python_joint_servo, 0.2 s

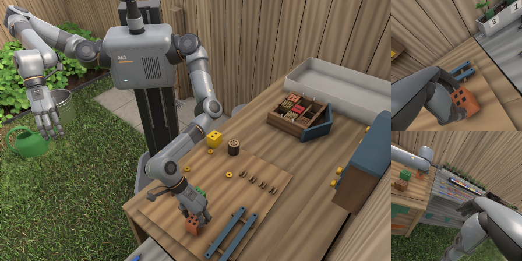R joints 51 126 -33 143 109 -46 28, 452 -260 323, 0 1 -100, 94 34 0, 96, tips 17 -13 122, 29 106 123, 6 107 125, -18 107 121. L joints 51 22 -43 66 13 -96 94, 706 198 74, 0 0 -100, -53 -85 0, 40, tips 16 -18 123, 26 -75 125, 6 -75 124, -13 -40 59. Torso joints 630. Base. Camera 1196 232 946, -73 -1 -68, 3 100 -5
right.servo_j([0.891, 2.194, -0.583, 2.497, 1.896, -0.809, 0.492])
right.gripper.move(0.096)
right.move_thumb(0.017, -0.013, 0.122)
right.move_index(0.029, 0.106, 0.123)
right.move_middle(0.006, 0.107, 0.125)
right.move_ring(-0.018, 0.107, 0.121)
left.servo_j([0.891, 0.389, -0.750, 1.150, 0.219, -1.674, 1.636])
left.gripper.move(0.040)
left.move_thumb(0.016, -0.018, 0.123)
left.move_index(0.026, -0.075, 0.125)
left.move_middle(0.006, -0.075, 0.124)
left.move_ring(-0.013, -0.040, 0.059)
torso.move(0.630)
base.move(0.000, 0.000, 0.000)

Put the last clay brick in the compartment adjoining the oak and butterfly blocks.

right.servo_j([0.893, 2.197, -0.585, 2.499, 1.899, -0.807, 0.491])
left.servo_j([0.913, 0.405, -0.717, 1.201, 0.225, -1.739, 1.608])
left.gripper.move(0.026)
left.move_thumb(0.021, -0.056, 0.111)
left.move_index(0.025, -0.056, 0.120)
left.move_middle(0.006, -0.056, 0.118)
left.move_ring(-0.013, -0.041, 0.058)
